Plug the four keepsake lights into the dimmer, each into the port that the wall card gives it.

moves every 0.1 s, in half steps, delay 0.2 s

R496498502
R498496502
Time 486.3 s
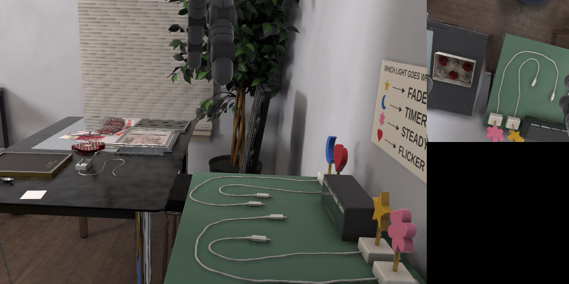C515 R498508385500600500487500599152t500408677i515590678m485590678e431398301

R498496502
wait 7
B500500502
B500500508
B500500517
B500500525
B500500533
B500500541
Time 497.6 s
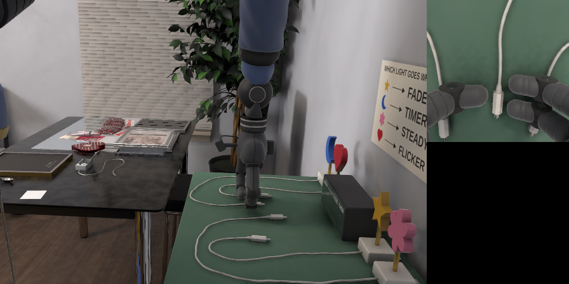C515 R523597471500600500499500600021t500478658i515521660m485521660e515434393

R504506500
R504506498
R504506498
R498496498
R496496500
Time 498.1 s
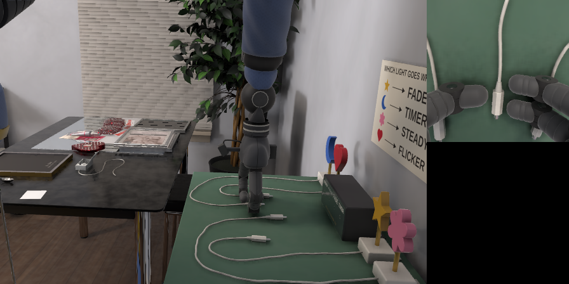C515 R525599471500600500499500600021t500478658i515521660m485521660e516436394

R496498500
hold
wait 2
Rt500502500i500498500m500498500
Rt500505500i500495500m500495500
hold
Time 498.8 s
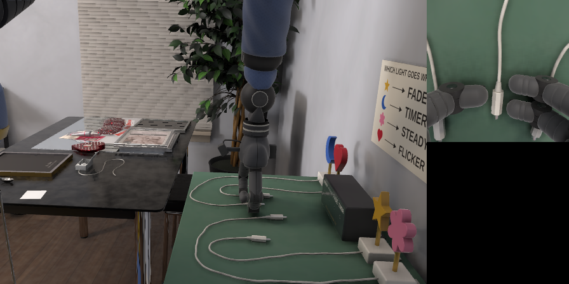C515 R525599471500600500499500600021t500478658i515521660m485521660e516436394

R498498500t500504500i500495500m500495500
Rt500503500i500495500m500495500
Rt500503500i500495500m500495500
Rt500503500i500495500m500495500
Rt500498500i500495500m500501500
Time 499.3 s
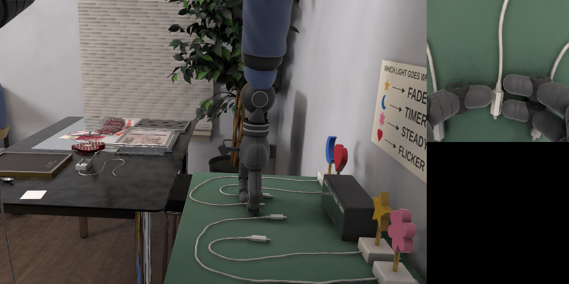C515 R525599471500600500499500600008t500483658i515514660m485515660e517436394

Rt500503498i500497498m500497498
Rt500509495i500493496m500492496
Rt500515492i500490494m500488494
R496498498t500514492i500490494m500488494
Ri500489494
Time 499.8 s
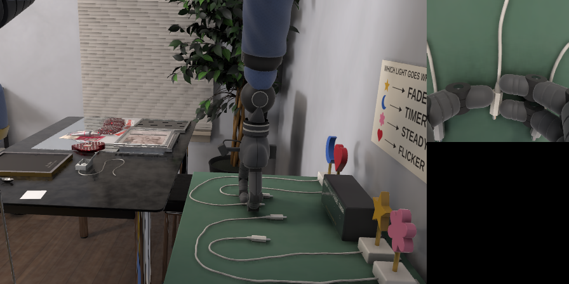C515 R525599471500600500499500600004t500485658i515511660m485513660e517436394

Rm500488494
Rt500513493
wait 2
R498488498
R498476498
R502460494
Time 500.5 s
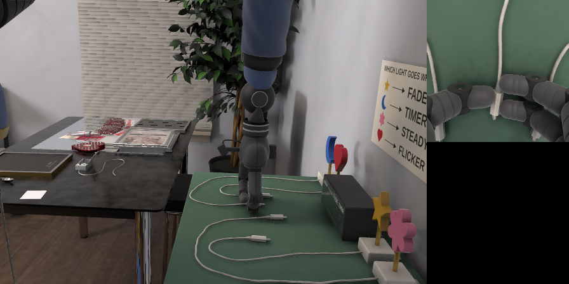C515 R525599471500600500499500600003t500486658i515510660m485512660e516436394

R509450487
R524452465
R539462442
R550478429
R552494425
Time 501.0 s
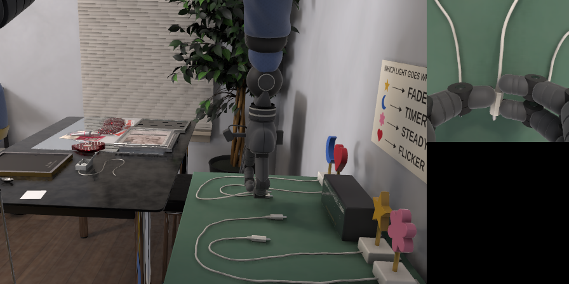C515 R529588466501600500499500600003t500486658i515510659m485512660e511427390

R554500425500498500500t500509495i500492496m500490495
R552500427t500507496i500494497m500492496
R553502435
R553506447498500500500
R548510469t500506497i500495498m500493497
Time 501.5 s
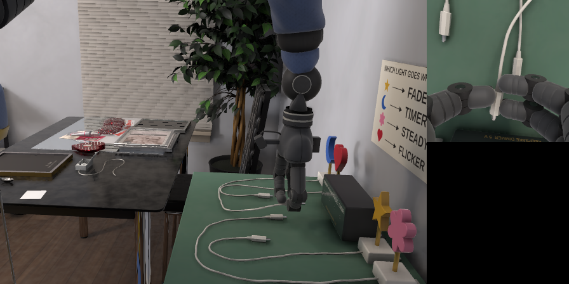C515 R544588446500600500498500600003t500486658i515510660m485513660e504419384

R541512488t500504498i500497499m500495498
R528506497t500503499i500498499m500496498
R514500499
R502496500
hold
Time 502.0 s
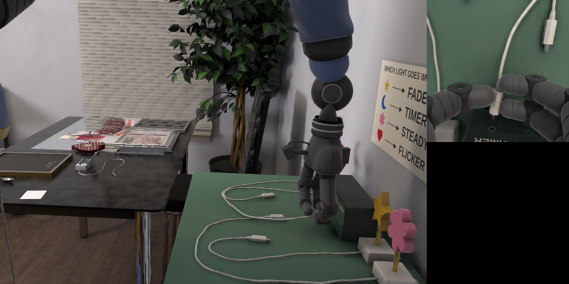C515 R556590440499600500498500600004t500485659i515510660m485513661e506421386

hold
hold
hold
hold
hold
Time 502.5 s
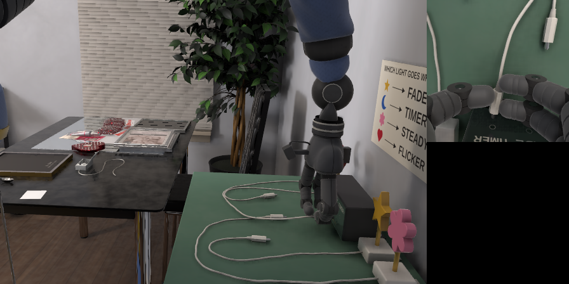C515 R556590440500600499498501600004t500485659i515510660m485512660e506421386

R498498498
Rt500505497i500496498m500495498
hold
R498496500
Rt500506496i500495497m500494497
R500494500500498500500
R504492500502494500500
R508492500502492498500t500508496i500494497m500493497
R508494500
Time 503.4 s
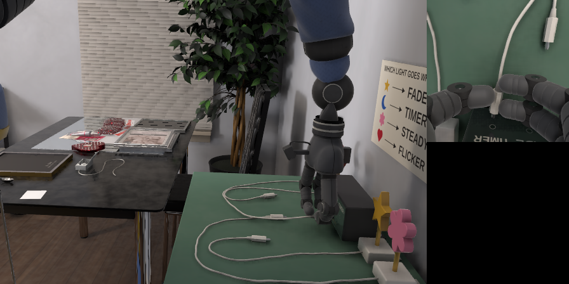C515 R556590440500600499497501600003t500485659i515510660m485512660e506421386

R508496500t500509495i500493496m500492496
R510496499
R510496499
R508496500t500510494i500492496m500490495
R512494499
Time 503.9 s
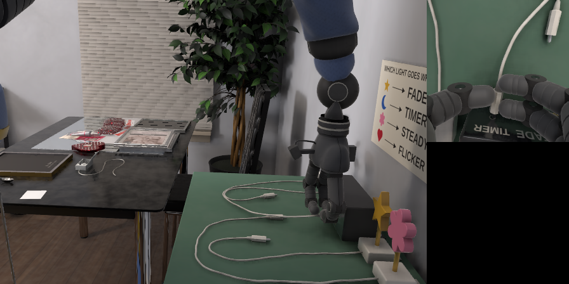C515 R559589440500600500494500600003t500486659i515510660m485512660e506421386

R514494499t500511493i500491495m500490495
R516496501
R516496501t500513492i500490495m500489494
hold
hold
